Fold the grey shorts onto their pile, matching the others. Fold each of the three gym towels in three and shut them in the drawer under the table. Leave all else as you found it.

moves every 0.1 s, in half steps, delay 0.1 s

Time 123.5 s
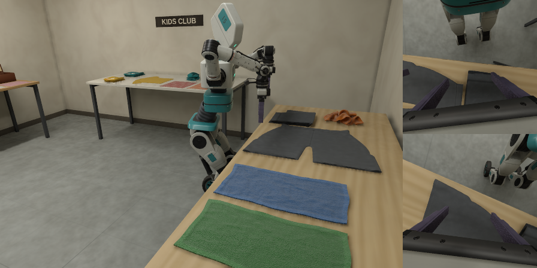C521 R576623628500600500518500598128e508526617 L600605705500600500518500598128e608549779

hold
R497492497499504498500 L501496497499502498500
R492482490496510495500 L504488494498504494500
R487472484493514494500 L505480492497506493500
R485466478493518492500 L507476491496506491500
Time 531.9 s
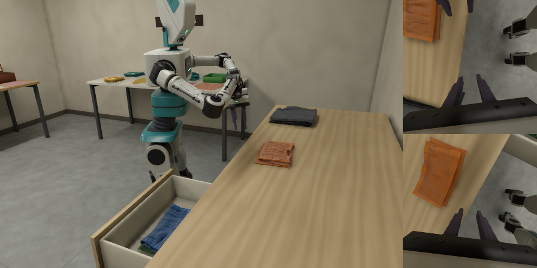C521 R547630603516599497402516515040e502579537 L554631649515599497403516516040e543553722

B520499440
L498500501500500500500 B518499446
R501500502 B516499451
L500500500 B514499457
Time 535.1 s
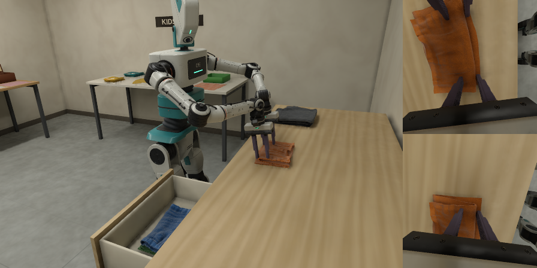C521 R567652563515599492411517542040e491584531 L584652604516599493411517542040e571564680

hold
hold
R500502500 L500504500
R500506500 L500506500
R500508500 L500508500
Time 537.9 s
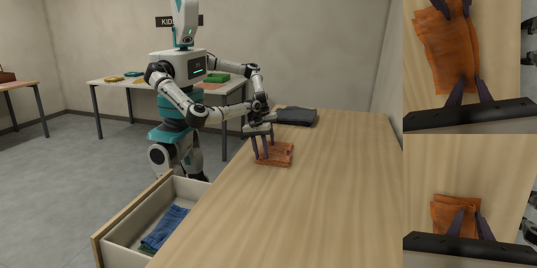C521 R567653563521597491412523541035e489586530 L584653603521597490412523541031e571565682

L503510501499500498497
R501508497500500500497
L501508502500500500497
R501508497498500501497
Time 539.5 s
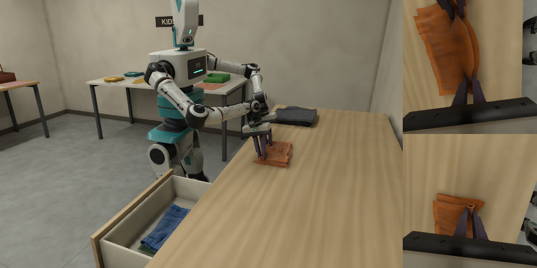C521 R567653563522597490412525541012e489586530 L584653603522597490412525541013e571565682

R497510499 L499510503501500502496
hold
R497510499501500502496 L498510501501500502504
hold
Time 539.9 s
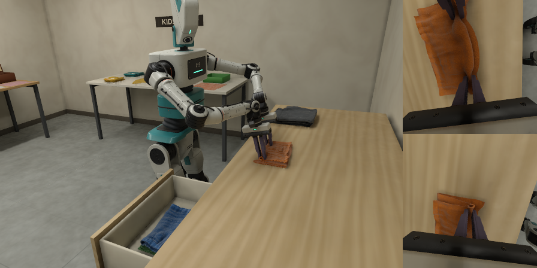C521 R567653563522597490412525541011e489586530 L584653603523597489412525541012e571565682

hold
R498502501 L499502503
R498494501 L499494503
R499482498 L500482500
R501470497500500500497 L502470499
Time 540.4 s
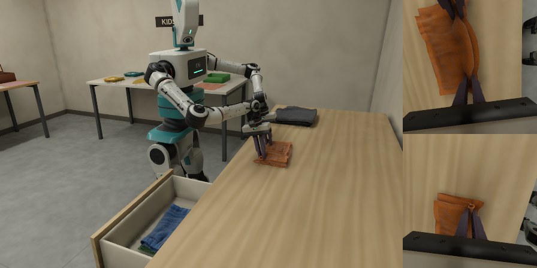C521 R567652563522597490412524541010e489585529 L584652603522597489412524541012e571564683

R502464499500500500497 L502462499500500500504
R504464499500500500497 L502464499
R504476499500500500497 L504478499
R502492499500500500497
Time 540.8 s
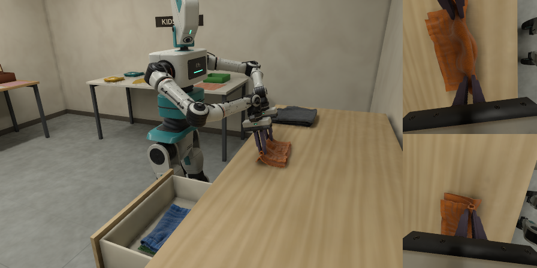C521 R568645562522597490412524541010e490582528 L585645603522597489412525541011e572561683

R500500500
R500502500500500500497
hold
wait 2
R504488499 L504488499
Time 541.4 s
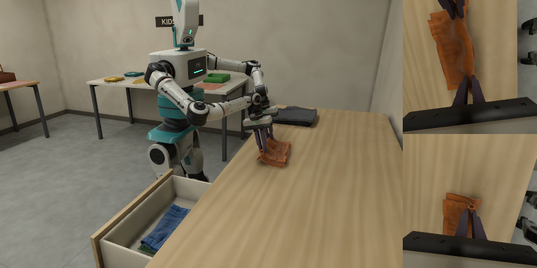C521 R568644562522597490412524541010e490582528 L585645603522597489412524541011e572561683

R509476496 L509476496503500501500
R511466496 L512468493
R510466494 L512466493
R512462493501502502500 L513462495
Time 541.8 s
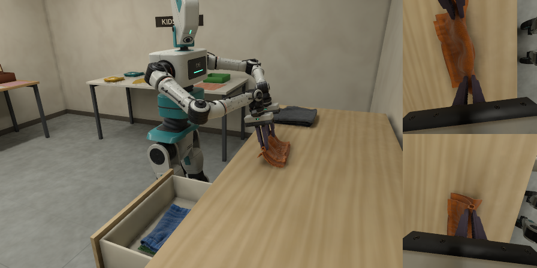C521 R570639561522597490412524541010e491580528 L587639602521597490412523542011e572559682

R511460496 L513460495501500502500
R509460496 L511458496
R505460496501502502500 L507458495501502502500
R502460499 L503460497
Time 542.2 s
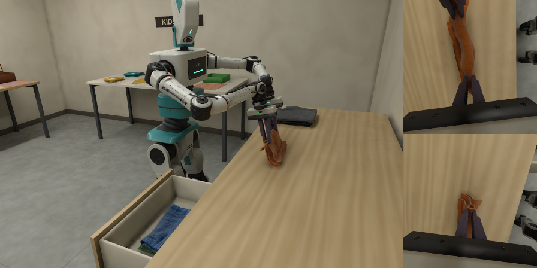C521 R572630560521597490412523542010e494576528 L589630601521597491412523542011e573555682

R500458500 L501460497501502502500
R496460500502502499500 L501462497503502501500
R495462498503504501500 L500462496
R494466496501504502500 L498466494500502500500
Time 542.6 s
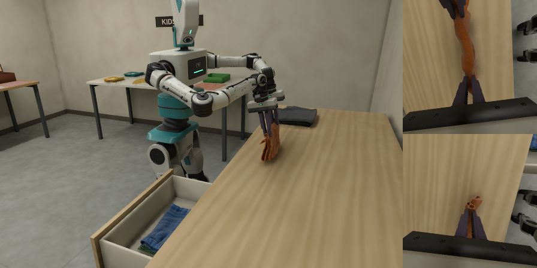C521 R571621560520598491413522544010e495572528 L590621600520598491413521543011e573550681

R494468496 L498468494500504500500
R494472496500502500497 L496470495501504502500
R492474497501504502500 L494474496
R492478497 L496478495502502499500
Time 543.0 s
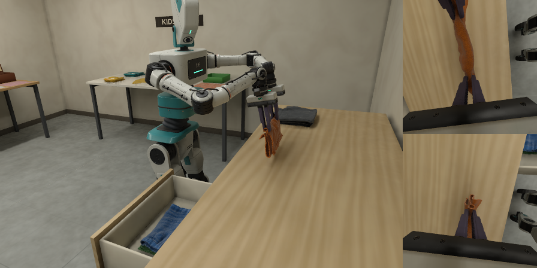C521 R570615559519598491413522545010e495569527 L589615599519598491413521545011e573547680

R495482498502502499500 L497482497
R495490498 L497490499501502502500
R497496499
L500500500500500500500
